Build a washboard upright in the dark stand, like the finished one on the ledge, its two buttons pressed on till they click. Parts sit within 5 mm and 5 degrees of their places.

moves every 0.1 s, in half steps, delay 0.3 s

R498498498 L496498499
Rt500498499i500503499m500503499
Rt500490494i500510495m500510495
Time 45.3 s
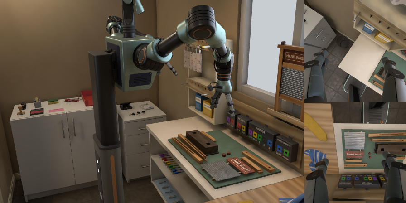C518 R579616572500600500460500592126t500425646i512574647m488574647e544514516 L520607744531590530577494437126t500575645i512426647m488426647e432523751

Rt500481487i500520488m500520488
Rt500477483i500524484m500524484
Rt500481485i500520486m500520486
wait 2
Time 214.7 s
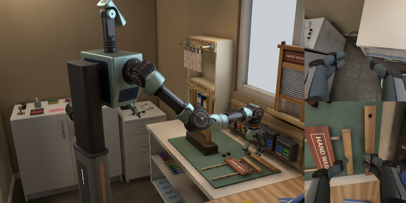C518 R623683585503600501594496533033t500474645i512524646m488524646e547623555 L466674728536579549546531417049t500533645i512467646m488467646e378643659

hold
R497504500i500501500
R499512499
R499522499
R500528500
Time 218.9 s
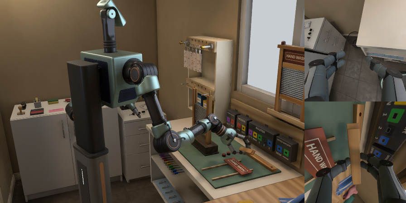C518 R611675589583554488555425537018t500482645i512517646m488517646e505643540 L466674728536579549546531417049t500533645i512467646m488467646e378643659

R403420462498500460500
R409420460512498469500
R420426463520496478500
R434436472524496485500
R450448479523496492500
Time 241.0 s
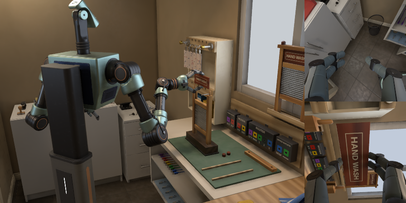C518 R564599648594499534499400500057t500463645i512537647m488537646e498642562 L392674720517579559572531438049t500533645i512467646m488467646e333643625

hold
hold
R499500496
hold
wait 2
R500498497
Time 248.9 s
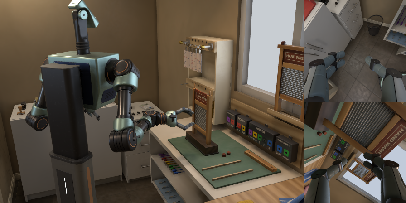C518 R549643614596512526493422562039t500471646i512528646m488528647e469631523 L396674720518579558571530437049t500533645i512467646m488467646e339643626

B515444463
B513451467
R486492501 B511460473
B506476483
hold
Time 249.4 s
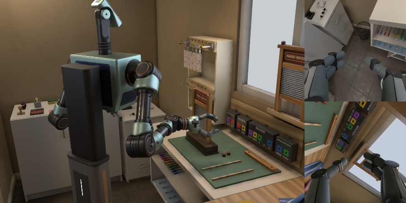C518 R581644587598513513502422562039t500471646i512528646m488528647e488631508 L442673712525579556562531428049t500533645i512467646m488467646e373643626

hold
hold
hold
hold
hold
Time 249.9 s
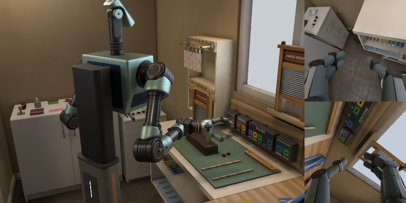C518 R588643578599512509504422562039t500471646i512528646m488528647e491631504 L455674708527579555559531426049t500533645i512467646m488467646e379642626

hold
hold
hold
R509506505501502506500
R528520510502506514500
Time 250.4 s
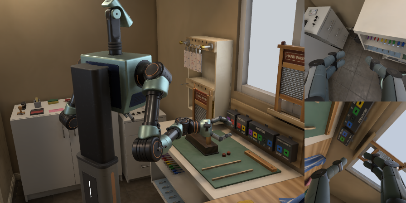C518 R588644578599512509504422562039t500471646i512528646m488528647e492631504 L455673708527579555559531426049t500533645i512467646m488467646e380643626

R558542521503510528500
R577560531503514541500
R590570541503516554500
R590574544504516559500
R586568543503516564500
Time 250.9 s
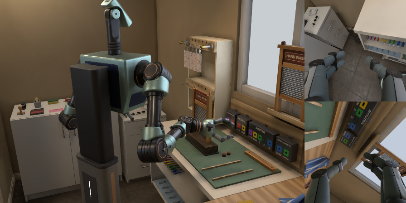C518 R596650581597525505518422560040t500471646i512528646m488528647e506636510 L455673708528579555559531426049t500533645i512467646m488467646e380643626

R581560539503516567500
R578548534505516568500
R571536526506516563500
R566526520508514563500
R558520513511512560500
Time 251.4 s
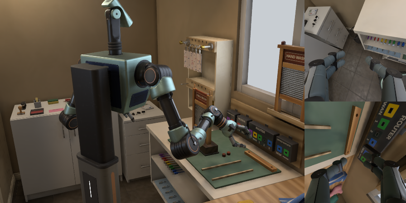C518 R618669591569572492564444553040t500471646i512528646m488528647e539638531 L455674708527579555559531426049t500533645i512467646m488467646e380643626

R549516506515510555500
R540518501517510552500
R528520497514508540500
R517522495512506527500
R504524495507504516500
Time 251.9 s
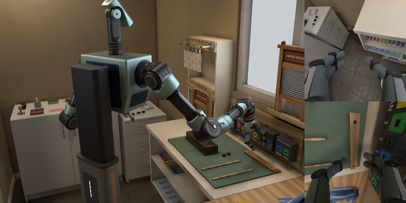C518 R633677595522597495590482541040t500471646i512528647m488528647e561626550 L455674708527579555559531426049t500533645i512467646m488467646e379643626

R500520497
R497514500
R497508500
R497504498
hold
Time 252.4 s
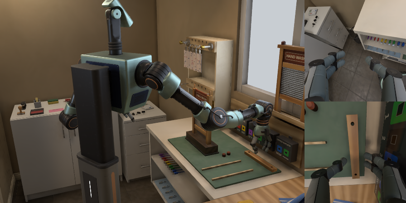C518 R636683595503600502593497536040t500471646i512528647m488528647e565621555 L455674708527579555559531426049t500533645i512467646m488467646e379642626

R498498499
hold
hold
hold
hold
R497496497
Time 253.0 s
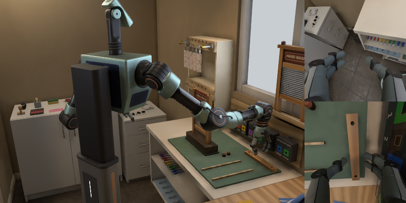C518 R636684595503600501593497536040t500471646i512528646m488528647e565622555 L455674708527579555559531426049t500533645i512467646m488467646e379642626

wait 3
R497502500
R497510500
R496520499
R497528497
R497530497
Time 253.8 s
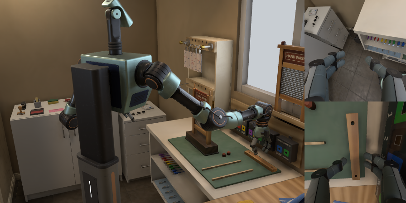C518 R636684595503600501593497536040t500471646i512528647m488528647e565622556 L455674708527579555559531426049t500533645i512467646m488467646e379642626

R497528500
R497524500
R498520499
R500514500
R498508499
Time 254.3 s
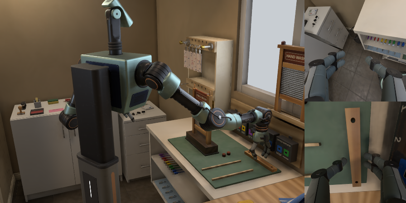C518 R636692595503600501593497536040t500471646i512528647m488528647e564623558 L455674708527579555559531426049t500533645i512467646m488467646e379642626

hold
hold
hold
Rt500504500i500496500m500496500
Rt500505500i500495500m500495500
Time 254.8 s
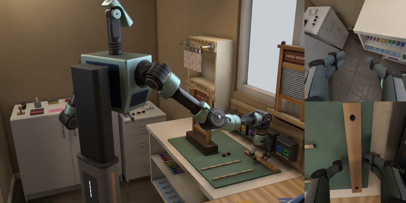C518 R636695595503600501593497536040t500471646i512528647m488528647e564622559 L455674708527579555559531426049t500533645i512467646m488467646e379642626

Rt500505500m500495500
Rt500505500i500495500m500495500
Rt500505500i500495500m500495500
Rt500505500i500495500m500495500
Rt500505498i500497499m500496499
R497498500t500515494i500490496m500489496
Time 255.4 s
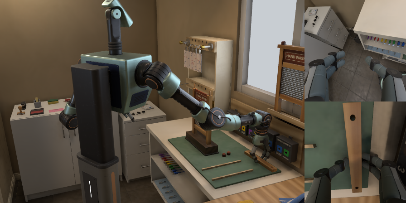C518 R636695595503600501593497536027t500477646i512522647m488522647e564622559 L455674708527579555559531426049t500533645i512467646m488467646e379642626

Rt500524489i500482493m500482493
Rt500526488i500480493m500480492
Rt500526488i500480493m500479492
R498488499
R498476499
R497460500
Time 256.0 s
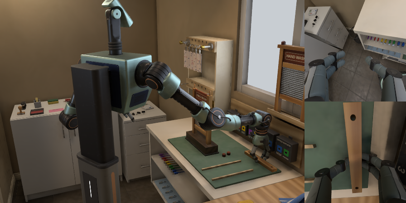C518 R636695595503600501593497536024t500480645i512521646m488521646e564623559 L455674708527579555559531426049t500533645i512467646m488467646e379643626

R494442501
R488426506503504500500
R478410511507508501500
R468394518510514500500
R460382524512518497500
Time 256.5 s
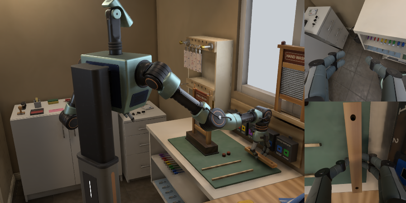C518 R636686595503600502593496536024t500480645i512521646m488521646e564622554 L455674708527579555559531426049t500533645i512467646m488467646e379642626

R456374529517518495500
R455370531518518494500
R455368531518520494500
R455370531519520492500
R455372531521520493500
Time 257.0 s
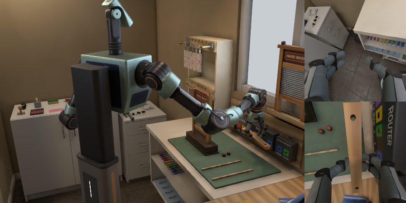C518 R627658601507599512597490522024t500480645i512521646m488521646e566619542 L455674708527579555559531426049t500533645i512467646m488467646e379642626

R452370528522520492500
R450374524520518491500
R448382520519518492500
R453402517518516494500
R461422510515512494500
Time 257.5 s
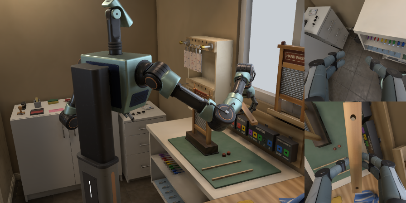C518 R616624609519595527598480502024t500480645i512521646m488521646e571609535 L455674708527579555559531426049t500533645i512467646m488467646e379643626

R472448506508508496500
R483466502506506499500
R492484501
R496494499501500498500
hold
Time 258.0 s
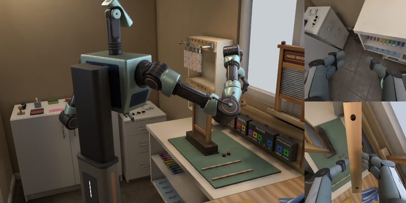C518 R606604613527590535596476488024t500480645i512521646m488521646e574604536 L455674708527579555559531426049t500533645i512467646m488467646e379643626

hold
R498496499
R498490499e500494503 L498492499e502494501
R498478499e500480503 L498478499e502480501
R496462499e499466502 L498462499e502464501
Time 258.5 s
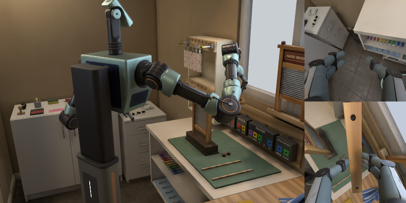C518 R606603613528589536596475488024t500480645i512521646m488521646e574603535 L455674708527579555559531426049t500533645i512467646m488467646e379643626

R496450499e501458506 L497452500e500456503
R496440499e502454510 L497442500e499454507
R498444499e502456510 L497444500e501456506
R498450499e501456506 L498452499e500456503
R498456499e499458502 L498458499e501456498
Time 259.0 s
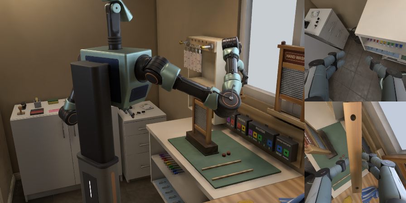C518 R606593613528589536596475488024t500480645i512521646m488521646e574595536 L455664708527579555559531426049t500533645i512467646m488467646e379634626

R497458497e498458499 L497460497e501458498
R497454497e500458503 L496454499e500458500
R496456499e499458502 L497458500e502458501
R496454499e499458502 L497458500e503458500
R496454499e500456500 L498456499e501456498
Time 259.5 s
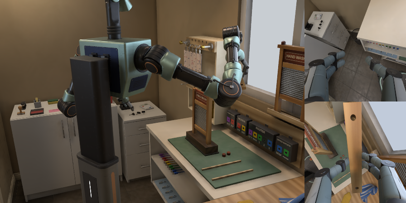C518 R606581613528589536596475488024t500480645i512521646m488521646e574583537 L455652708527579555559531426049t500533645i512467646m488467646e379622627

R498458499e500456497 L498458499e501456498
R498468499e496460492 L498468499e502458494
R497482497e498476493 L497484497e502476494
hold
hold
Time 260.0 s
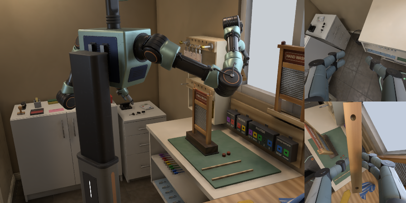C518 R606571613528589536596475488024t500480645i512521646m488521646e574572536 L455642708527579555559531426049t500533645i512467646m488467646e379611626

hold
hold
L497498500
B499500505
B496501516
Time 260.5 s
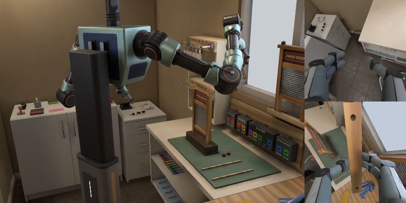C518 R606571613528589536596475488024t500480645i512521646m488521646e574571535 L455641708527579555559531426049t500533645i512467646m488467646e379610626

B493502531
B489502545
B487502558
B484502568
B483503574
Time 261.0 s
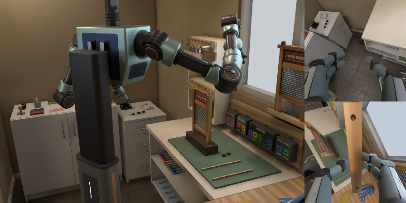C518 R602571624525589538597475495024t500480645i512521646m488521646e575571543 L443641707523579557565531431049t500533645i512467646m488467646e374610619

B482503576
B482503577
B484502571
B485502566
B488502555
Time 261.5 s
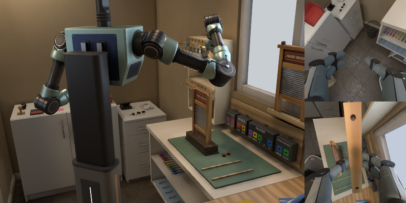C518 R578570656514589543595475520024t500480645i512521646m488521646e573571572 L403641695508579561581531450049t500533645i512467646m488467646e360610592

B490502543
B493502530
B497501514
hold
hold
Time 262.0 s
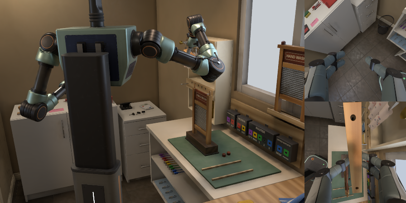C518 R557570674506589545589475537024t500480645i512521646m488521646e568571591 L378641681496579561589531465049t500533645i512467646m488467646e354610572

hold
Rt500525489i500479492m500479491
hold
hold
hold
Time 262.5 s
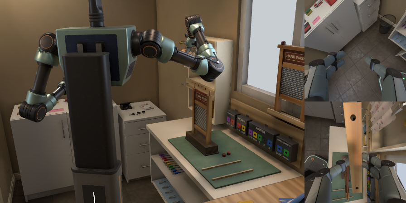C518 R556571675506589545589475538024t500480645i512521646m488520646e568571592 L378641681496579561589531466049t500533645i512467646m488467646e354610571

hold
hold
R503510490498500501500
R509526477492502501500
R517548455481504501500
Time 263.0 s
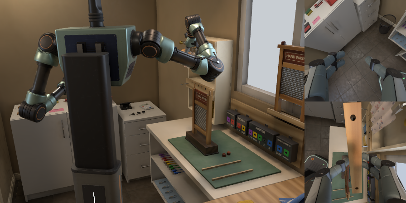C518 R556570675506589545589475538024t500479645i512520646m488520646e568571592 L377641681496579561589531466049t500533645i512467646m488467646e354610571

R523566436470508501500
R526576422462510502500
R526578415458510503500
R522570423463508503500
R518560435471508502500
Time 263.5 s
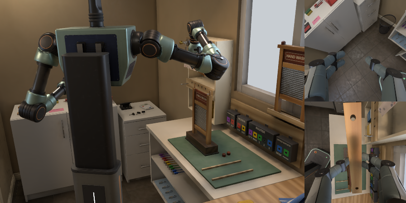C518 R561585663507596526591484538024t500479645i512520646m488520646e572565579 L378641681496579561589531466049t500533645i512467646m488467646e354610571

R511544455481506501500
R505530474489502500500
R499518487
R498512494
hold
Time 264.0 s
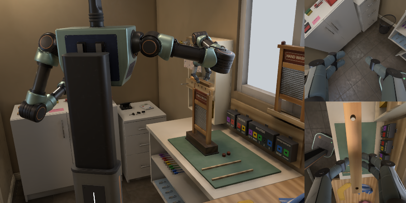C518 R566600648506600503593494535024t500479645i512520646m488520646e575558570 L378641681496579561589531466049t500533645i512467646m488467646e354610571

R499500498
hold
hold
R497498497
hold
hold
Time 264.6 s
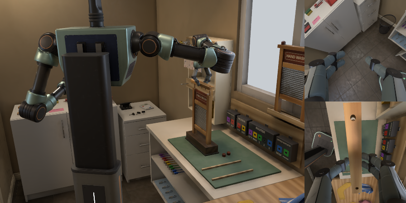C518 R566602648506600502593494535024t500479645i512520646m488520646e575557569 L378641681496579561589531466049t500533645i512467646m488467646e354610571

R499498498501500502500
hold
R499500496501502502500
R496502495500502504500
R499504496
R499504498
R497508497
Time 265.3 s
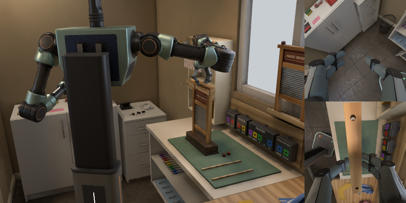C518 R566602648504600502594495534024t500479645i512520646m488520646e576555569 L378641681496579561589531466049t500533645i512467646m488467646e354610571

R497512497
R497512497
R497508499
hold
hold
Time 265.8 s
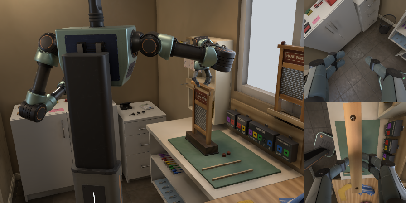C518 R566605648503600502594497534024t500479645i512520646m488520646e575557568 L378641681496579561589531466049t500533645i512467646m488467646e354610571

R499498496
hold
hold
R497500497
R497506499
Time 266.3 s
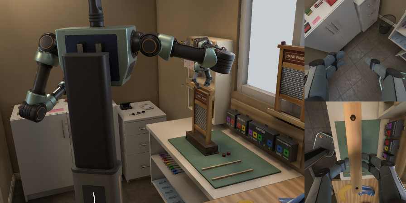C518 R566606648503600502594496534024t500479645i512520646m488520646e575557568 L378641681496579561589531466049t500533645i512467646m488467646e354610571

R497512499
R497516499
R497514497
R499510496
R499504496
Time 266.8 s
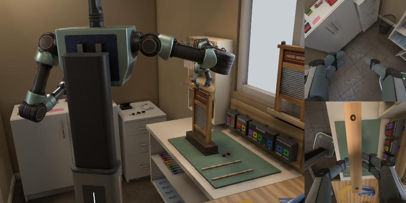C518 R566608648503600502594496534024t500479645i512520646m488520646e574560568 L378641681496579561589531466049t500533645i512467646m488467646e354610571

hold
hold
Rt500513496i500489497m500489497
Rt500501500i500499500m500499500
Rt500499500i500501500m500501500
Rt500498500i500503500m500503500
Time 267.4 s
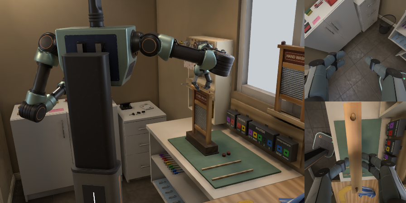C518 R566611648503600502594496534024t500479645i512520646m488520646e574561568 L377641681496579561589531466049t500533645i512467646m488467646e354610571

Rt500497500i500504500m500504500
Rt500495500i500505500m500505500
hold
hold
hold
Rt500499500
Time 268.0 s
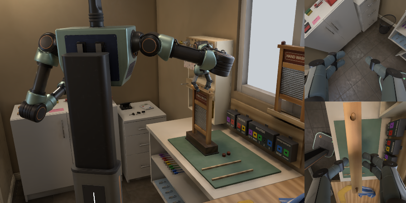C518 R566611648503600502594497534036t500473646i512526647m488526647e574561568 L378641681496579561589531466049t500533645i512467646m488467646e354610571

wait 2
R497484499
R497462499499500503500
R506442500499496503500
R519436504497492503500
R545454506496480501500t500505500i500495500m500495500
R579486511497462503500
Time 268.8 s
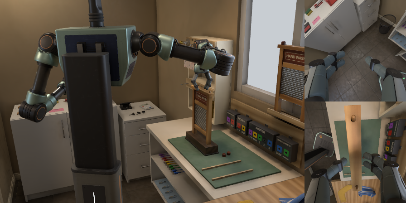C518 R566606648502600502594498535039t500472646i512527647m488527647e575558569 L378641681496579561589531466049t500533645i512467646m488467646e354610571

R600526505498446505500t500501500i500499500m500499500
R597564491499436509500t500507498i500495499m500495499
R587594475499432509500t500501500i500499500m500499500
R571612462503436507500t500507498i500495499m500494499
R554618451506440504500t500499501i500500501m500500501
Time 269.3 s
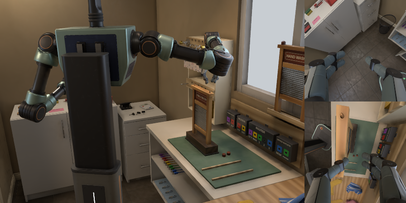C518 R583603650498600499579502561032t500475646i512524647m488524647e574562573 L377641681496579561589531466049t500533645i512467646m488467646e354610571

R543618445507444502500m500501500
R534616442508448499500t500497501
R528620438509450496500m500501500
R521618436509450495500
R513618433508448493500
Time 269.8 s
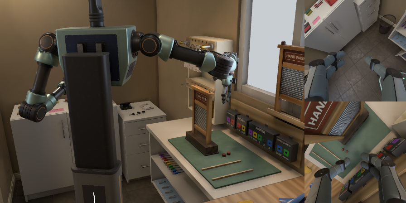C518 R600633639492600499535503593027t500478645i512522647m488521647e573565566 L378641681496579561589531466049t500533645i512467646m488467646e354610571

R503618435507446491500
R492618439505444490500
R481602456503452492500
R478584470500462496500
R484558485499476496500
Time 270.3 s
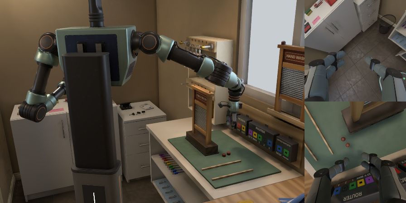C518 R604665622496600504489496599028t500477645i512522647m488522647e567575558 L378641681496579561589531466049t500533645i512467646m488467646e354610571

R490536495499488498500
R495520498
R497510499
R499504498
hold
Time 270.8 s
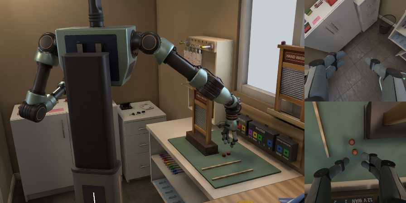C518 R600683617498600503465496594028t500477645i512522647m488522647e560586559 L378641681496579561589531466049t500533645i512467646m488467646e354610571

hold
hold
R497502499
R497508499
R497520499
R499526498
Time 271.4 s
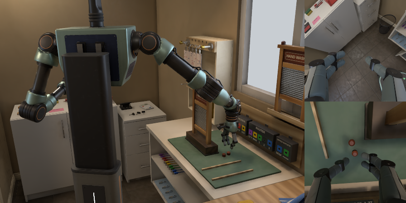C518 R600684617498600503465496594028t500477645i512522647m488522647e559587560 L378641681496579561589531466049t500533645i512467646m488467646e354610571

R499528498
R498528501
R497526499
R499522498
R499514498
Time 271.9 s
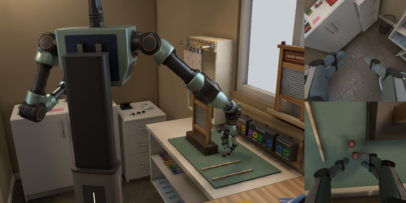C518 R601690617498600503465496594028t500477645i512522647m488522647e556592564 L378641681496579561589531466049t500533645i512467646m488467646e354610571

R499508498
hold
hold
hold
Rt500505500i500494499m500495500
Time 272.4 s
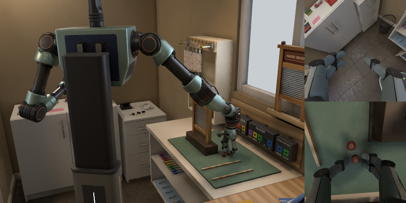C518 R601695617498600503465496594028t500477645i512522647m488522647e554594567 L378641681496579561589531466049t500533645i512467646m488467646e354610571

hold
Rt500505500i500494500m500495500
Rt500505500i500495500m500495500
Rt500505500i500495500m500495500
Rt500505500i500495500m500495500
Rt500499500i500499500m500495500
